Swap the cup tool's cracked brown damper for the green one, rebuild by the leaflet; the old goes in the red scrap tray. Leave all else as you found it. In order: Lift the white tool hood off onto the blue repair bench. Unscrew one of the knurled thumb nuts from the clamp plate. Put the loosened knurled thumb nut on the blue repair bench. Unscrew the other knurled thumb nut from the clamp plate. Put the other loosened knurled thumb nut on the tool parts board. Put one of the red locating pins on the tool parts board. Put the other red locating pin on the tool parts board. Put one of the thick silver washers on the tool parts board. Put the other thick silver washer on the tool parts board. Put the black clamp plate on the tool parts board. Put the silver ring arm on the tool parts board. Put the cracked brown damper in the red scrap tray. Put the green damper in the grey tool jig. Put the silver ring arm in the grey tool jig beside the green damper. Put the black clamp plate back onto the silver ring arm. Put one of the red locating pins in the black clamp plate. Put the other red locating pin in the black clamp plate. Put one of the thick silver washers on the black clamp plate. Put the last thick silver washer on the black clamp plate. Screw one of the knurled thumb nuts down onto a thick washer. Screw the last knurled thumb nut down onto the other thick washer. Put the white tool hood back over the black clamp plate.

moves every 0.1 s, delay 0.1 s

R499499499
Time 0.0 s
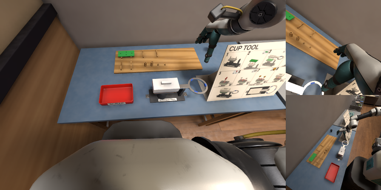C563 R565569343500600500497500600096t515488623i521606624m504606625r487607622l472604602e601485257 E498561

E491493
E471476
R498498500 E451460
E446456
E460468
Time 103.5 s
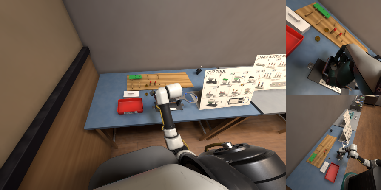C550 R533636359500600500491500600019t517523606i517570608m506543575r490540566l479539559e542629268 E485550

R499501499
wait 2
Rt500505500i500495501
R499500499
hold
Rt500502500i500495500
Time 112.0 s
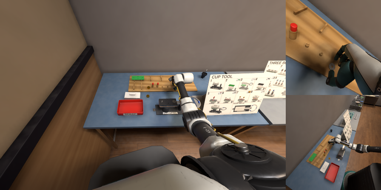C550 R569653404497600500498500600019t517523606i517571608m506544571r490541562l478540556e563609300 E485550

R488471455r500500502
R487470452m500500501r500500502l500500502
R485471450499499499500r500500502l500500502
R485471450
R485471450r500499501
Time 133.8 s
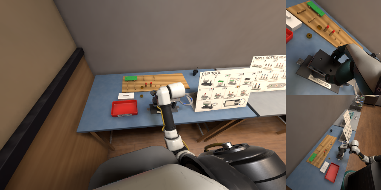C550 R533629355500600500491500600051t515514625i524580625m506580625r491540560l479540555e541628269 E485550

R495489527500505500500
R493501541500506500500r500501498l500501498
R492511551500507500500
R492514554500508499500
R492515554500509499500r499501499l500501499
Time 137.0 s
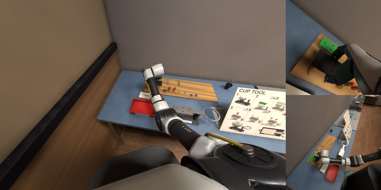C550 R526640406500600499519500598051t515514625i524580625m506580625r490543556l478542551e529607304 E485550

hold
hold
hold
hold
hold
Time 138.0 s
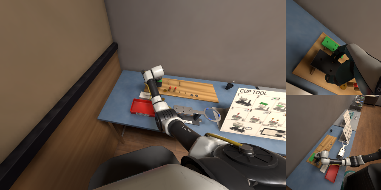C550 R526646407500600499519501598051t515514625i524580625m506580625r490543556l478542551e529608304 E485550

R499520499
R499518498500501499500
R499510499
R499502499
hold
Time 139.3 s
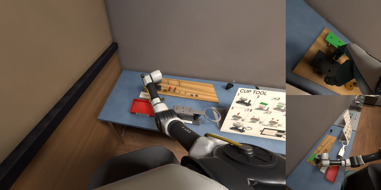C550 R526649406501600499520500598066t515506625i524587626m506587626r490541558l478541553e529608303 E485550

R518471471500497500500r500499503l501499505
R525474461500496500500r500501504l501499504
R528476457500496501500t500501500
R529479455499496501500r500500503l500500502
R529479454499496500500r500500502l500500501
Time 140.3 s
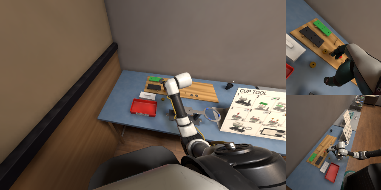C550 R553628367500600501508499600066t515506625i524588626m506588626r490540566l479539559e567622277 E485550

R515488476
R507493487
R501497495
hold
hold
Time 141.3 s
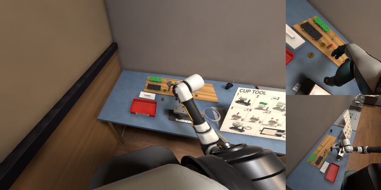C550 R557625360500600499506501600066t515506625i524588626m506588626r490540566l479539559e580618271 E485550

R500496495501499500500 B467500459
B464500455
B469500462
B483499479
hold
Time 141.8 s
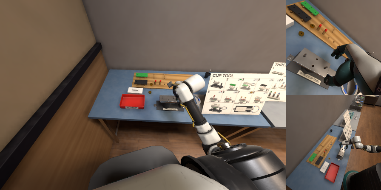C549 R556624362499600501505499600066t515506625i524588626m506588626r490540566l479539559e578618277 E485550

hold
hold
hold
hold
hold
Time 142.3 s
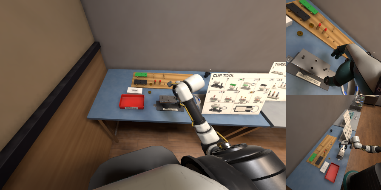C550 R557625361500600500505500600066t515506625i524588626m506588626r490540566l479539559e581618271 E485550

hold
hold
hold
hold
R499504500
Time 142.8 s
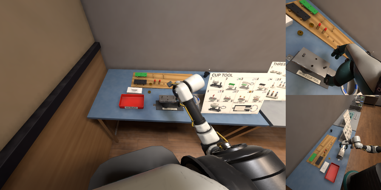C550 R557625361500600500505500600066t515506625i524588626m506588626r490540566l479539559e580618272 E485550

R500509500
R500512500
R499511501
hold
hold
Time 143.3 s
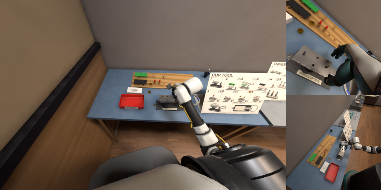C550 R557630362500600500505500600066t515506625i524588626m506588626r490540566l479539559e579620270 E485550

R499499500
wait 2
R499506499
R499513498
R499517498
R499514499
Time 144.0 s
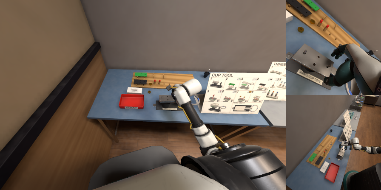C550 R557634361500600500505500600066t515506625i524588626m506588626r490540566l479539559e578621268 E485550

R499509499
hold
hold
hold
Rt500511500i500489500m500488500
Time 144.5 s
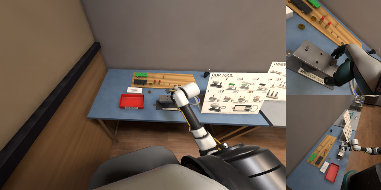C550 R557637361500600500505500600066t515506625i524588626m506588626r490540566l479539559e577621266 E485550

hold
Rt500510500i500490500m500493500
Rt500503500i499499500m500498499
Rt501515498i499494499m500493498r500500498l500500498
Rt501526495i499488498m500488496r500500497
R499495500t502528494i499486498m500486496r500500497l501500497
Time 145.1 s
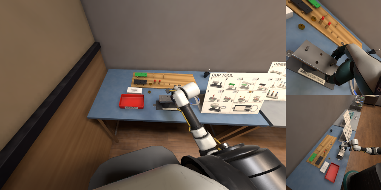C550 R557637361500600500505500600051t515514625i524580625m506580625r490540564l478539558e577621266 E485550

R499489500t502530493i499484497m499483496r500500497
R498484500t502529493r500500497l501501498
R498482499r500500497l500501498
R498481499r500500497l500500498
R499481500m500485496r500501497l500500498
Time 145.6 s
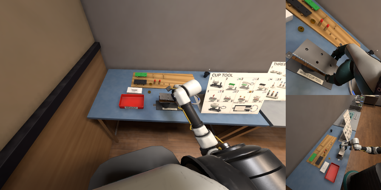C550 R557631361500600500505500600050t515514625i524579625m506579626r490540559l479540554e579620269 E485550

R499481504500499499500
R499480511500499498500l500501498
R499484522500500497500i498485498r500501499
R498492535500500495500
R497499538500500494500
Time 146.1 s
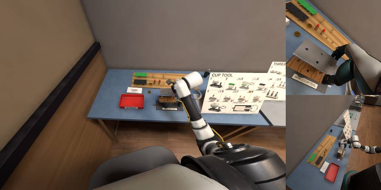C550 R557624370504600500504500600050t515514624i524579625m506579626r490541557l478541552e572619280 E485550

R497501532500500495500r499501499l500501499
R498500520500500497500
R499498508
R500497500501500499500
R500497498
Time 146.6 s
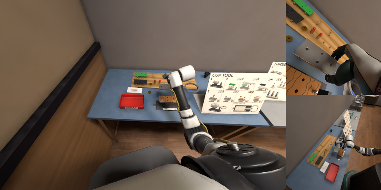C550 R557625379508600499504500600050t516514624i524579625m506579626r490542556l478542551e563618287 E485550

hold
B500500501
B504498510
B511494526
B518491543
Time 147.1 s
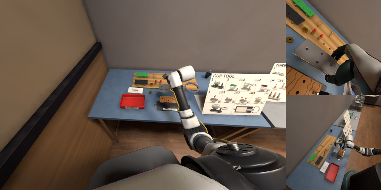C550 R557625380508600500504499600050t516514624i524579625m506579626r490542556l478542551e564618289 E485550

B524489555
B526488561
B525489560
B523490553
Rt501530493i499485498r500501500 B517493538
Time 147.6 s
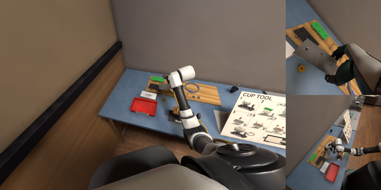C550 R557626378509600500504500600050t516514624i524579625m506579626r490542556l478542551e562618286 E485550

B508496520
hold
hold
hold
hold
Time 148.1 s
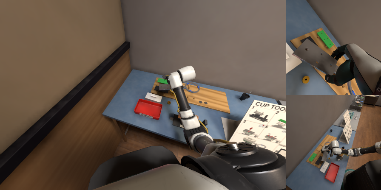C550 R557625379509600500504499600050t515514624i524579626m506579626r490543556l478542551e563618288 E485550

hold
hold
hold
hold
R500497499
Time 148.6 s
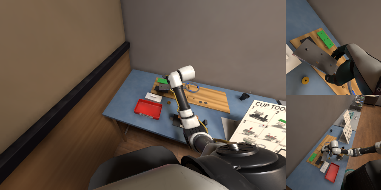C550 R557625379509600500504500600050t515514624i524579626m506579626r490543556l478542551e563618287 E485550

R507502504500502500500
R514507512500503500500
R523512520500505500500
R530515526501507500500
R535517529501508500500
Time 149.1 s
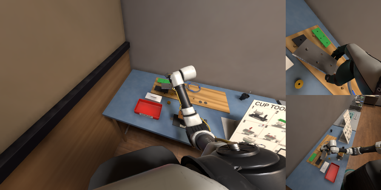C550 R566631387508600499511500599050t515514624i524579626m506579626r490543556l478542551e567615290 E485550

R536518529501508500500
R535518530501508500500
R535518530501509500500
R536518530501509500500
R535519529501508500500
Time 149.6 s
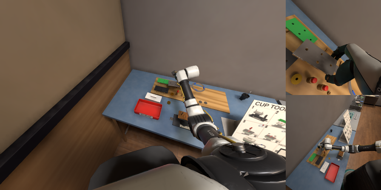C550 R584641402507600498525500597050t515514624i524579626m506579626r490543556l478542551e567607301 E485550

R531520525501507499500
R524522520501506499500
R513520511
R504517503
R499509499
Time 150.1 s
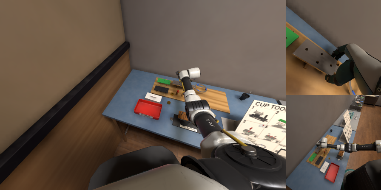C550 R595653411506600497533500595050t515514624i524579626m506579626r490543556l478542551e563597311 E485550

hold
hold
hold
hold
hold
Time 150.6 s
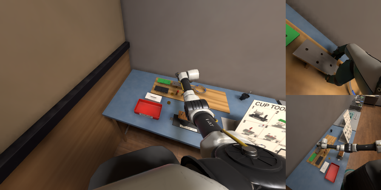C550 R594654411507600498533500595050t515514624i524579626m506579626r490543556l478542551e563597311 E485550

hold
R499496498
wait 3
Rt501515498i500492499m499492498
R499497498500501500500t499500500i500499500m500499500
Rt500498500i500502500m500502500
R499497498500500500500t500497500i500505500m500504500
Rt501492500i500510500m500509500r500499502l500499501
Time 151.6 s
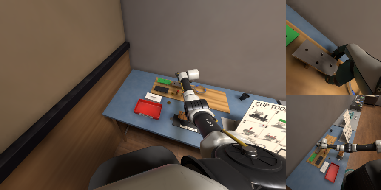C550 R594654411507600498533500594056t515510625i524581626m506581626r490543556l478542551e563597311 E485550

R499496498i500506500m500507500r500500504l501497503
R499488497t500497500r500498506l500499504
R499478495t500501500m500500499r500499503l500499503
R498472487r500500502l501499505
R496471477500500501500r500500502
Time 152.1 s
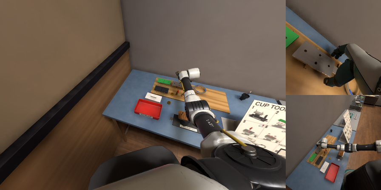C550 R595648410507600498533500594067t515505625i524587626m506588625r490541561l478540555e566600308 E485550

R495474466500499502500l501500504
R494475459501499502500r500500502l500500502
R493477455501500503500r500500502
R493477453500500503500
R493477452500499503500r500499501
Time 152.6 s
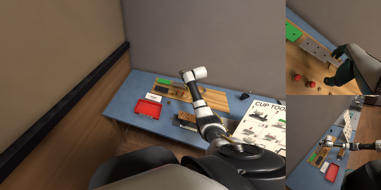C550 R592636393504600500533499594067t515506625i524587626m506587625r490541565l479539560e583608289 E485550

R493478453500499503500r500499501
R493481459
R494485469499500502500
R495491481499500502500
R497495492
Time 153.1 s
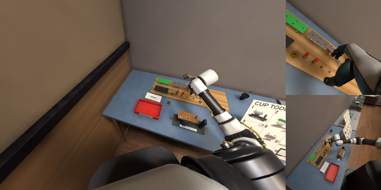C550 R589628373501600501532499595067t515506625i524587626m506587625r490540566l479539560e604598274 E485550

hold
hold
hold
hold
hold
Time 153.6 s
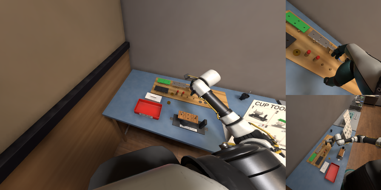C550 R589628372500600500532500595067t515506625i524587626m506587625r490540566l479539560e605597273 E485550

R499499500
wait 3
R499499500 B498502500
B490507500
B479514500
B469521500
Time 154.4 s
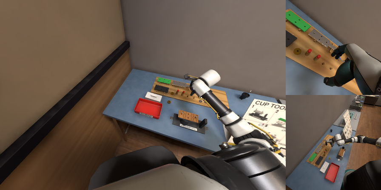C550 R588629371500600499532501595067t515506625i524587626m506587625r490540566l479539560e604597270 E485550

B461527500
B456530501
B454532501
B455532500
B458529500
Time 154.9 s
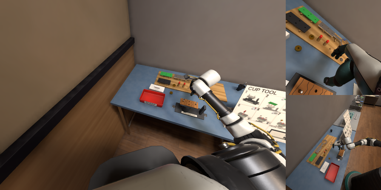C550 R589627373500600500532500595067t515506625i524587626m506587625r490540566l479539560e605598274 E485550

B464524500
B473518500
B483512500
hold
hold
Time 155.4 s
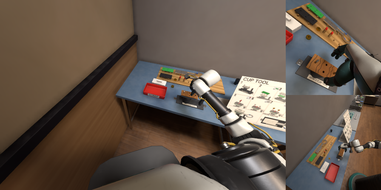C550 R590627374500600500532500595067t515506625i524587626m506587625r490540566l479539560e604598276 E485550

hold
hold
hold
hold
hold
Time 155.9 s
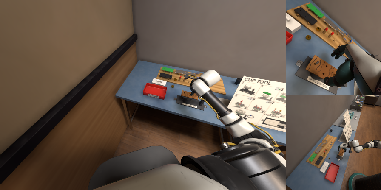C550 R589628372500600500532500595067t515506625i524587626m506587625r490540566l479539560e604597273 E485550

hold
hold
R499507500
R499513499
R499511498
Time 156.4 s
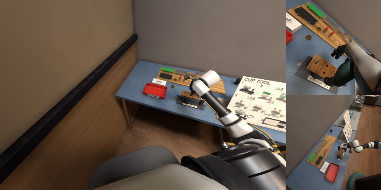C550 R589630372500600500532500595067t515506625i524587626m506587625r490540566l479539560e603599272 E485550

hold
hold
hold
R499506500500501500500
R499513499
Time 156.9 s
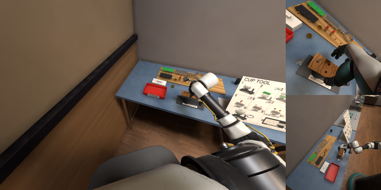C550 R589633372500600500532500595067t515506625i524587626m506587625r490540566l479539560e602600272 E485550

R499516499
R499515499
hold
hold
R499499500
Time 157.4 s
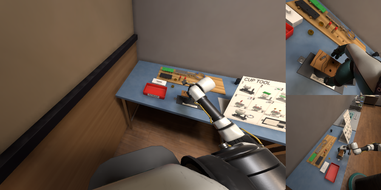C550 R589639372500600500533500594067t515506625i524587626m506587625r490540566l479539560e599604271 E485550

hold
hold
Rt500511500i500489500m500488501
hold
Rt500510500i500490500m500493500
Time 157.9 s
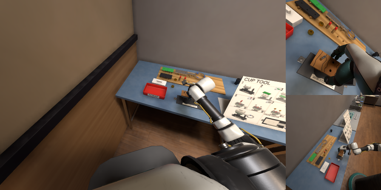C550 R589639372500600500533500594053t515512625i524580626m506580626r490540566l479539560e599604271 E485550

Rt500501500i499499500m500499499
Rt500507499i499497499m500496498r500500498l500501498
Rt501514498i499494499m500493498r500500497l501500497
R499495499t501516498i499493499m500492498r500500497l501501497
R499489499t501517498i499491499m500490498r500500497l501501497
R499484500r500500497
R499482500r500500497l500500498
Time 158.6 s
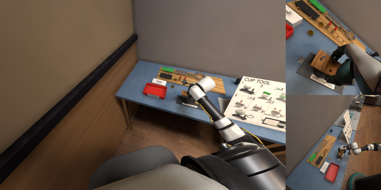C550 R589637372500600500533500594050t515514624i524579625m507579625r490540562l479540556e601603271 E485550

R499481499r500500497l500500498
R499482499
R497481500r500501497l500501498
R494479501
R485482505
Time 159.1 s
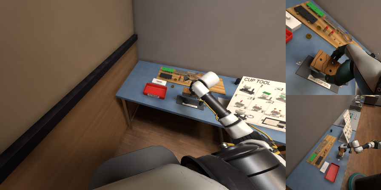C550 R589628372500600500533500594050t515513625i524578625m507578625r490541557l478541552e604598273 E485550

R472489511m499491498r500501499l500501499
R459497517
R451501520
R447505520i500492499r499501499
R448510519
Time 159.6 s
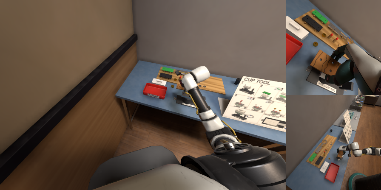C550 R572625379500600500533500594050t515513625i523578625m506578625r490542556l478542551e573615286 E485550

R451514518
R453517518
R453519518
R453520517
R454519517
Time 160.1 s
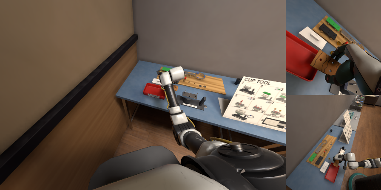C550 R548634389500600500533500594050t515513625i524578625m506578625r490543556l478542551e543618293 E485550

R455519516501499500500
R460517514
R469512511
R480506507
R490502502500500500500
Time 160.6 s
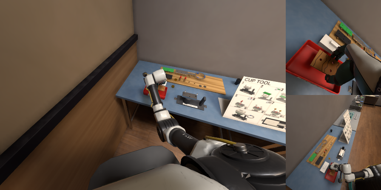C550 R528643396500600500532500595050t515513625i524578625m506578625r490543556l478542551e529614296 E485550

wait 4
R500498499
hold
R500498498
R500498498
hold
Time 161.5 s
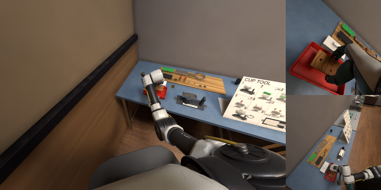C550 R528643396500600500532500595050t515513625i524578625m506578625r490543556l478542551e529614296 E485550

hold
R499505499
R499512499
R499517499
R500517500
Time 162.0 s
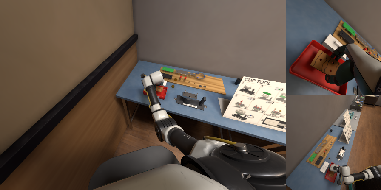C550 R528648397500600500532500595050t515513625i524578625m506578625r490543556l478542551e529615295 E485550

R500518499
R499517499
R499516499
R499514499500499499500
R500508499
